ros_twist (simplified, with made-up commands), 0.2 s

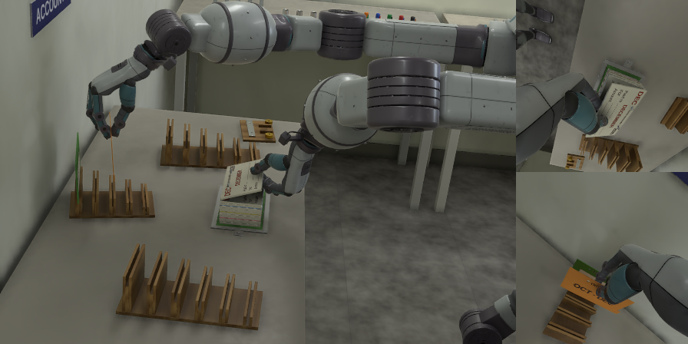R 1060 -9 195, 3 2 -100, 98 21 3, 0, tips 22 50 153, 36 65 154, 6 66 154. L 721 -53 94, 73 -58 -36, 37 -12 92, 0, tips 21 -48 152, 29 -66 154, 6 -66 154. Base. Camera 710 1671 907, 1 -91 -42, -100 -5 8

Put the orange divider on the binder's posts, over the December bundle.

right_twist: {linear: {x: 0.000, y: 0.000, z: 0.000}, angular: {x: 0.00, y: 0.00, z: 0.00}}
right_gripper: {position: 0.000}
right_thumb: {thumb_x: 0.000, thumb_y: 0.000, thumb_z: 0.000}
right_index: {index_x: 0.000, index_y: 0.000, index_z: 0.000}
right_middle: {middle_x: 0.000, middle_y: 0.000, middle_z: 0.000}
left_twist: {linear: {x: 0.000, y: 0.000, z: 0.000}, angular: {x: 0.00, y: 0.00, z: 0.00}}
left_gripper: {position: 0.000}
left_thumb: {thumb_x: 0.000, thumb_y: 0.000, thumb_z: 0.000}
left_index: {index_x: 0.000, index_y: 0.000, index_z: 0.000}
left_middle: {middle_x: 0.000, middle_y: 0.000, middle_z: 0.000}
cmd_vel: {linear: {x: 0.000, y: 0.000}, angular: {z: 0.00}}
